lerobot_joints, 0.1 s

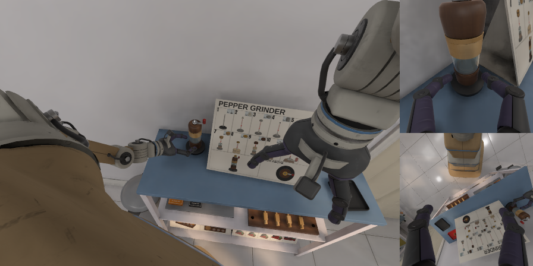R joints 122 -14 -90 87 -83 31 103, 282 31 406, 0 0 -100, 0 100 0, 126, tips 0 -74 146, 0 74 147. L joints 3 52 -55 71 24 10 148, 425 425 57, 87 -22 -44, -25 -97 -1, 57, tips 0 38 146, 0 -35 146. Torso joints 627. Base. Head 41 49. Camera 73 55 713, 49 43 -76, 66 -75 0
{"right_j1.pos": 122.4, "right_j2.pos": -14.4, "right_j3.pos": -89.6, "right_j4.pos": 86.8, "right_j5.pos": -83.5, "right_j6.pos": 31.5, "right_j7.pos": 103.2, "right_grip.pos": 100, "right_thumb_x.pos": 0.0, "right_thumb_y.pos": -74.4, "right_thumb_z.pos": 146.1, "right_index_x.pos": 0.0, "right_index_y.pos": 73.6, "right_index_z.pos": 146.7, "left_j1.pos": 2.9, "left_j2.pos": 51.9, "left_j3.pos": -54.7, "left_j4.pos": 70.9, "left_j5.pos": 24.1, "left_j6.pos": 10.2, "left_j7.pos": 147.8, "left_grip.pos": 45, "left_thumb_x.pos": 0.0, "left_thumb_y.pos": 37.8, "left_thumb_z.pos": 145.6, "left_index_x.pos": 0.0, "left_index_y.pos": -35.4, "left_index_z.pos": 146.1, "t1.pos": 626.7, "forward.pos": 0.0, "left.pos": 0.0, "turn_left.pos": 0.0, "pan.pos": 41.1, "tilt.pos": 49.1}

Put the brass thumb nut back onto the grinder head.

{"right_j1.pos": 122.3, "right_j2.pos": -14.1, "right_j3.pos": -89.6, "right_j4.pos": 87.0, "right_j5.pos": -83.5, "right_j6.pos": 31.4, "right_j7.pos": 103.1, "right_grip.pos": 100, "right_thumb_x.pos": 0.0, "right_thumb_y.pos": -74.4, "right_thumb_z.pos": 146.1, "right_index_x.pos": 0.0, "right_index_y.pos": 73.6, "right_index_z.pos": 146.8, "left_j1.pos": 14.2, "left_j2.pos": 63.6, "left_j3.pos": -61.3, "left_j4.pos": 73.0, "left_j5.pos": 1.3, "left_j6.pos": 17.0, "left_j7.pos": 145.5, "left_grip.pos": 40, "left_thumb_x.pos": 0.0, "left_thumb_y.pos": 33.2, "left_thumb_z.pos": 146.1, "left_index_x.pos": 0.0, "left_index_y.pos": -31.7, "left_index_z.pos": 146.6, "t1.pos": 626.7, "forward.pos": -0.1, "left.pos": 0.1, "turn_left.pos": 0.0, "pan.pos": 41.1, "tilt.pos": 49.1}
